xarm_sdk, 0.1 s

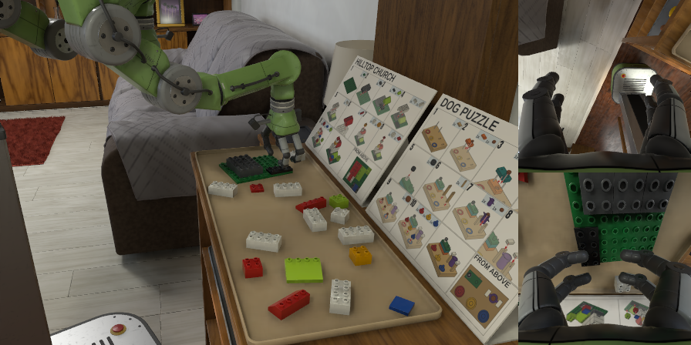R 573 -111 34, 11 12 -99, 14 98 14, 40, tips 18 -28 131, 18 28 131, -18 28 131, -18 -28 131. L 391 321 190, 0 0 -100, 0 -100 0, 126, tips 18 74 147, 18 -74 147, -18 -74 147, -18 74 147. Base. Camera -147 -1058 523, 52 75 -41, 83 -56 0
right.set_servo_cartesian([573.2, -110.8, 34.1, 172.1, 4.9, 171.1])
right.set_gripper_position(270)
right.move_thumb(18.2, -28.1, 131.4)
right.move_index(18.4, 28.0, 130.7)
right.move_middle(-18.4, 28.1, 130.6)
right.move_ring(-18.4, -28.0, 130.5)
left.set_servo_cartesian([391.5, 320.8, 190.1, -179.9, 0.0, 0.0])
left.set_gripper_position(850)
left.move_thumb(18.4, 74.0, 146.6)
left.move_index(18.4, -74.1, 146.5)
left.move_middle(-18.4, -74.1, 146.5)
left.move_ring(-18.4, 74.1, 146.5)
base.move(0.0, 0.0, 0.0)

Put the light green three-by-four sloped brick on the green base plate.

right.set_servo_cartesian([567.5, -121.7, 38.9, 172.5, 3.9, 172.8])
right.set_gripper_position(381)
right.move_thumb(18.2, -36.9, 137.3)
right.move_index(18.4, 38.7, 139.7)
right.move_middle(-18.4, 38.7, 139.7)
right.move_ring(-18.4, -38.6, 139.5)
left.set_servo_cartesian([392.7, 320.9, 189.4, -179.9, 0.0, -0.1])
base.move(-0.1, -0.1, 0.0)
